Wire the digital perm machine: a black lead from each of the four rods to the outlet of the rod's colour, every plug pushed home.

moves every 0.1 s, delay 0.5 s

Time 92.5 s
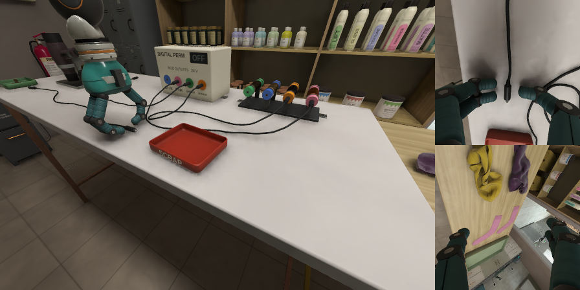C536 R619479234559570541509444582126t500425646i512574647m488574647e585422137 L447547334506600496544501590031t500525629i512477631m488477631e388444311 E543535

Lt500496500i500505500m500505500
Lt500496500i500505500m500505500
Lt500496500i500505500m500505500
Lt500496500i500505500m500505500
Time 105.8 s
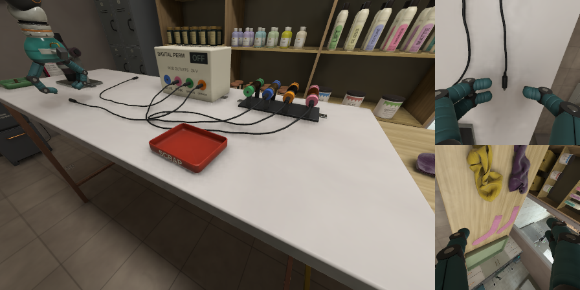C536 R619479234559570541509444582126t500425646i512574647m488574647e585422137 L378539382494600503454500411046t500532630i512469631m488469631e390447313 E543535

hold
L500500501
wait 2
L501506501i500502500m500502500
L501512503t500497500i500505500m500505500
L501516503m500505500
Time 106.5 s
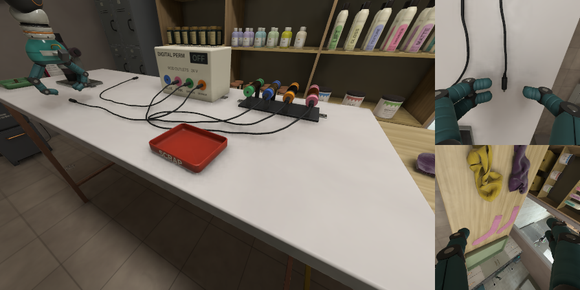C536 R619479234559570541509444582126t500425646i512574647m488574647e585422137 L378539382494600503455500411046t500532630i512469631m488469631e390447314 E543535

L501516502t500494500i500505500m500505500
L501514501500501500500t500495500i500505500m500505500
L499510501i500505500m500505500
L500506500t500497500i500505500m500505500
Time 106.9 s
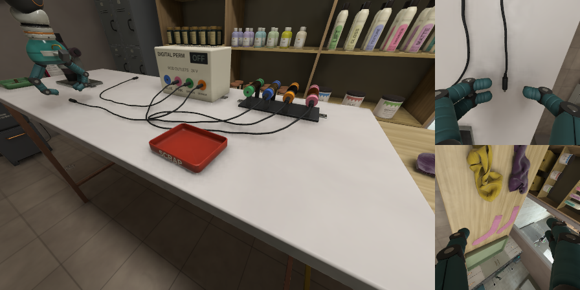C536 R619479234559570541509444582126t500425646i512574647m488574647e585422137 L379540382494600503455500411045t500532630i512469631m488469631e391447314 E543535

Li500505500m500505500
Lt500497500i500505500m500505500
L500500500t500496499i500505500m500505499
Lt500496500i500505500m500505500
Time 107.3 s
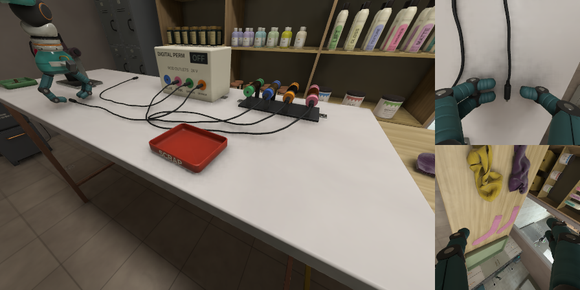C536 R619479234559570541509444582126t500425646i512574647m488574647e585422137 L379547383494600503454500411034t500526630i512475631m488475631e394450318 E543535

Lt500496500i500505500m500505500
Lt500496500i500505500m500505500
Lt500496500i500505500m500505500
Lt500495500i500505500m500505500
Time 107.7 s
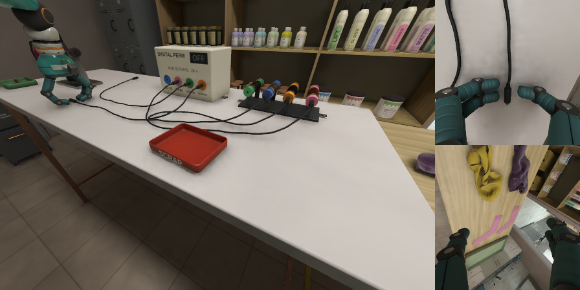C536 R619479234559570541509444582126t500425646i512574647m488574647e585422137 L379549383494600503454500411025t500523630i512481631m488481631e394451318 E543535

Lt500495500i500505500m500505500
Lt500495500i500505500m500505500
Lt500500499i500501500m500501500
Lt500493496i500505497m500506497
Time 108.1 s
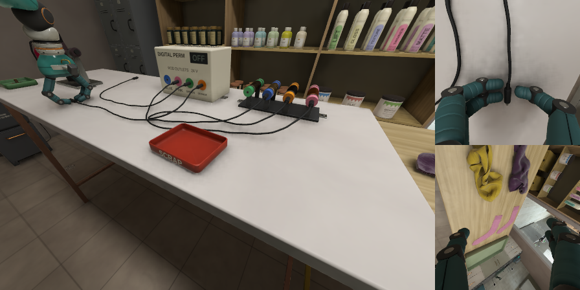C536 R619479234559570541509444582126t500425646i512574647m488574647e585422137 L379549383494600503454500411016t500519630i512486631m488486631e394451318 E543535

L500498500t500487491i500510493m500511493
L500494500t500483489i500513492m500514491
L501488500502500501500
L502484499505502502500i500512493
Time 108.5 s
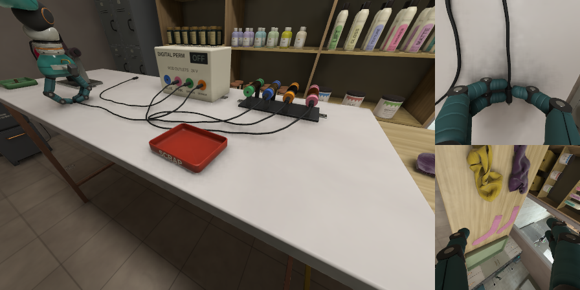C536 R619479234559570541509444582126t500425646i512574647m488574647e585422137 L379549383494600503454500411005t500514631i512492631m488491631e394451318 E543535

L507483499509505504500
L513484499514509506500m500514491
L521487499517515508500t500484489
L527490499518519510500
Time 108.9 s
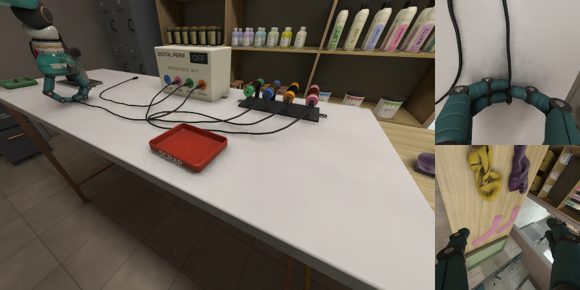C536 R619479234559570541509444582126t500425646i512574647m488574647e585422137 L379548383494600503454500411003t500513629i512493630m488492631e394451318 E543535

L532492500518522511500
L536493500517523512500
L537493500513523512500
L538494501509523511500
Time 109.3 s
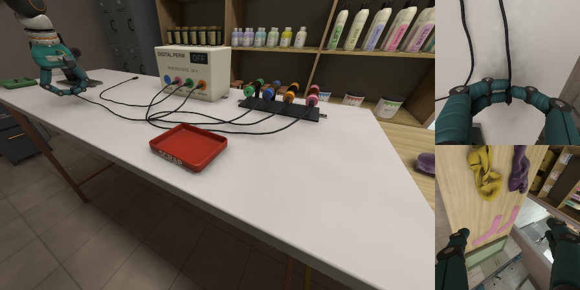C536 R619479234559570541509444582126t500425646i512574647m488574647e585422137 L381541383490599513449507414002t500513630i512494630m488492631e387444309 E543535

L537494501505523511500
L536495501501523511500
L536496501498522511500
L536498501497522510500
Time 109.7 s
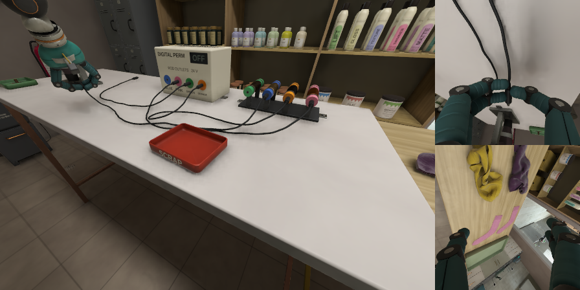C536 R619479234559570541509444582126t500425646i512574647m488574647e585422137 L395536383483587546423518439002t500512630i512494630m488492631e382440301 E543535

L536498501495522509500
L535498502491522509500
L534499503487522508500
L535500503482523506500
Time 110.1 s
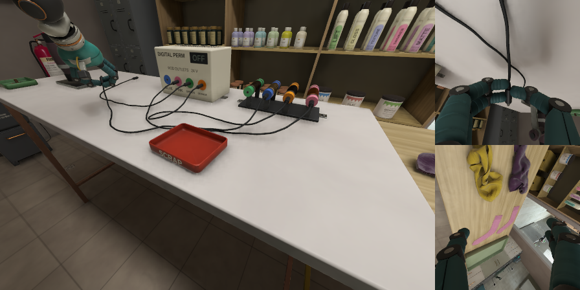C536 R619479234559570541509444582126t500425646i512574647m488574647e585422137 L411533383488580558405507470002t500512630i512494630m488492631e382440302 E543535

L532501504480523505500
L529502506479522505500
L524504509479519503500
L520504513481515501500
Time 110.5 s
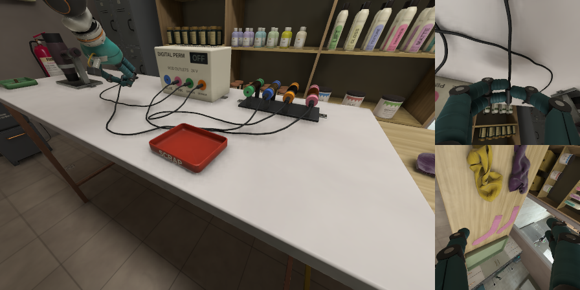C536 R619479234559570541509444582126t500425646i512574647m488574647e585422137 L425532383494582556400494499002t500512630i512494630m488492631e386441307 E543535

L515505514486510500500e530510522
L510505513491505500500e526510518
L506503510496502500500e516506510
L502503506e509504506
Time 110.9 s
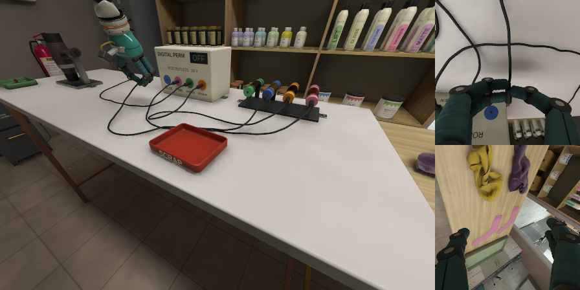C536 R619479234559570541509444582126t500425646i512574647m488574647e585422137 L441533385502595531408490538002t500512630i512494630m488492631e394445316 E543535

L501500504e503501502
L500501501e501501501
Le499502500
L500500500500500500500
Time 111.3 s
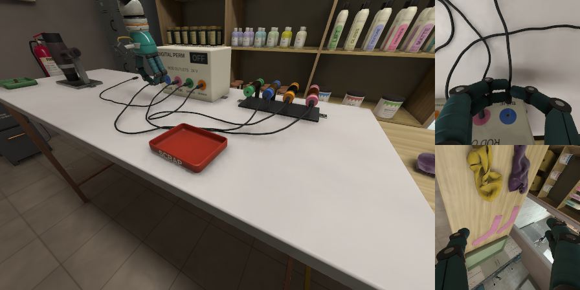C536 R619479234559570541509444582126t500425646i512574647m488574647e585422137 L448534390505599509416499554002t500512630i512494630m488492631e406450326 E543535

hold
hold
hold
hold
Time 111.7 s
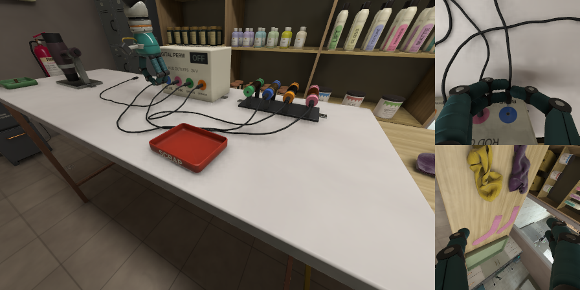C536 R619479234559570541509444582126t500425646i512574647m488574647e585422137 L449535392505600508416500554002t500512630i512494630m488492631e409451327 E543535

hold
hold
hold
hold
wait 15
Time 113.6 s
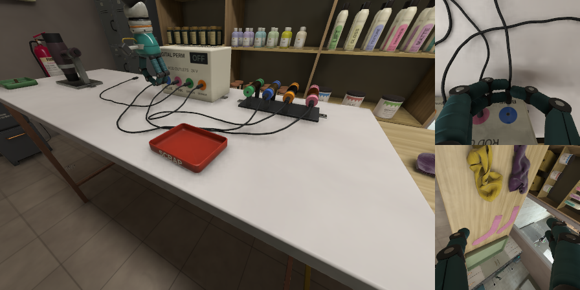C536 R619479234559570541509444582126t500425646i512574647m488574647e585422137 L449535392505600508416500554002t500512630i512494630m488492631e408452327 E543535

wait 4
L502500502
L504500505499499501500
L505499506499498501500
L504499507500498500500
L504500507500498500500
L504500506
L504500506
L503500506
L502500505
